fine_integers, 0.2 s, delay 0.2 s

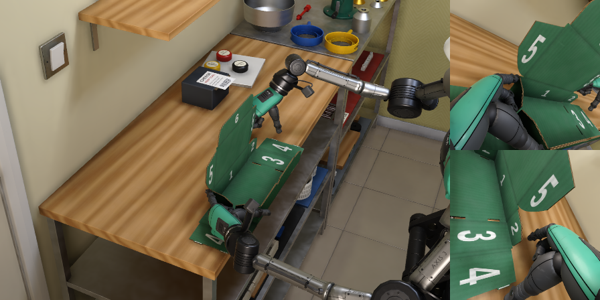R 596 -192 870, 0 0 -100, 72 70 0, 72, tips 15 -12 123, 15 106 124, 7 44 74, -10 40 67, -21 39 60. L 568 121 874, -10 -94 -33, -99 12 -3, 96, tips 23 33 112, 23 -125 114, 6 -44 74, -9 -40 65, -19 -38 57. Base. Camera 253 1205 1863, 25 -77 -59, -95 -32 2
59636,-19171,87032,12207,28944,-43,7175,1544,-1194,12312,1495,10572,12362,655,4390,7401,-986,3985,6660,-2117,3882,5966,56813,12087,87354,13386,-15322,9856,9600,2302,3336,11187,2283,-12524,11406,621,-4376,7420,-939,-3961,6531,-1912,-3798,5681,0,0,0

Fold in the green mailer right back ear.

57040,-16859,86590,12202,28938,-44,7154,1538,-1192,12334,1489,10604,12389,631,4388,7459,-994,3992,6656,-2073,3888,5958,56574,11703,85646,13068,-15123,9506,8806,2439,3132,11317,2298,-11741,11855,620,-4375,7412,-1011,-4017,6638,-2155,-3915,5989,-9,1,-1
